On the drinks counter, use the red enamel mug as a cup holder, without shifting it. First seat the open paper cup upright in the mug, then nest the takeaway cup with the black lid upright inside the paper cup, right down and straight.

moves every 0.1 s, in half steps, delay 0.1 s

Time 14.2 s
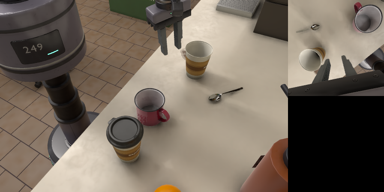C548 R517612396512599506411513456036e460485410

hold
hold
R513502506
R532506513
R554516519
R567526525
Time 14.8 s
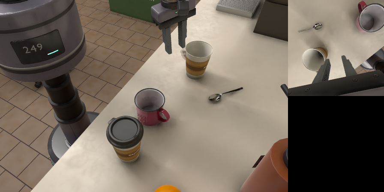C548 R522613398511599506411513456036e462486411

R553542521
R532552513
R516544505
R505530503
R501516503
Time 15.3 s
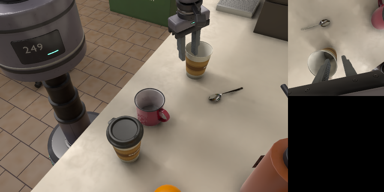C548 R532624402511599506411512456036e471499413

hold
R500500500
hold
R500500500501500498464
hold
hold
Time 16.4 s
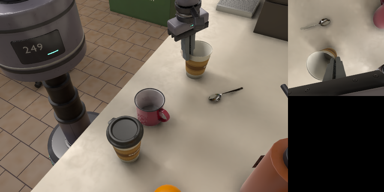C548 R533625402512599506411514456004e472500413

R500472500
R500450500
R498432499
R489418488499500502500
R476414474
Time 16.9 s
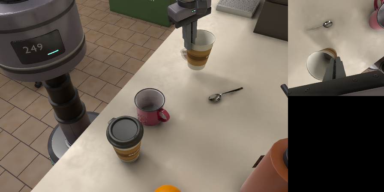C548 R532612401513599506411514456004e468493414

R457430452
R440454434
R432476424
R429492421
R428500419
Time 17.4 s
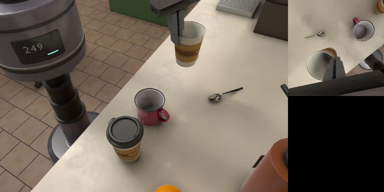C548 R518598386513599506411514456004e455480408

R428502419
R428502419
R428502422
R434506428
R444512439
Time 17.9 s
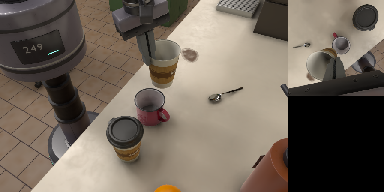C548 R499598364513599506411514456004e445477397

R461518457
R478518475
R490510489
hold
hold
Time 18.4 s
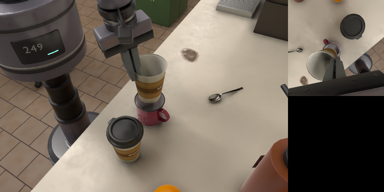C548 R491601356512599506411513456004e442478391

R500502500
hold
R501512498
R501528498
R501546498
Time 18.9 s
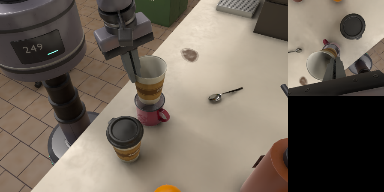C548 R491604355512599506411513456004e442479391

R501558498
R500558500
R500548500
R500534500
R500522500
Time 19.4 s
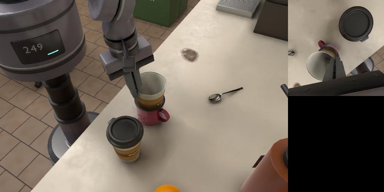C548 R491618355512599506411513456004e447487386

R500516500
R499516502
R499518502
hold
hold
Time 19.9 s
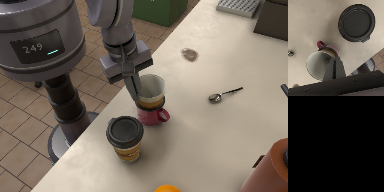C548 R491620355513599506411514456004e448489385

R500510500
R500506500499500502532
hold
hold
hold
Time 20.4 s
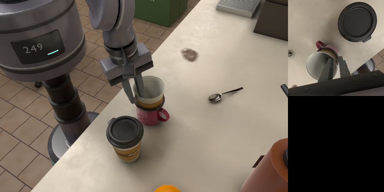C548 R491622355512599506411513456029e449490384

hold
hold
hold
hold
R500488500
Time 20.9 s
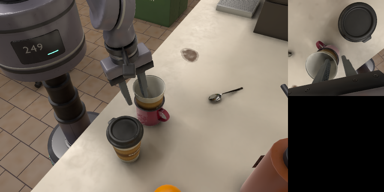C548 R491622355512599506411513456036e449490385

R501470498
R499450494501500503500
R496436488500500504540
R489446460499500506540
R482464430497500508540
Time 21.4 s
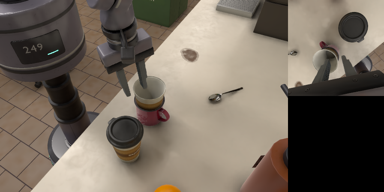C548 R491610353510599505411511456036e445484388

R480488412497500508540
R480506412495500508540
R483520426495500508523
R487528442495500508500
R492530464496500507500
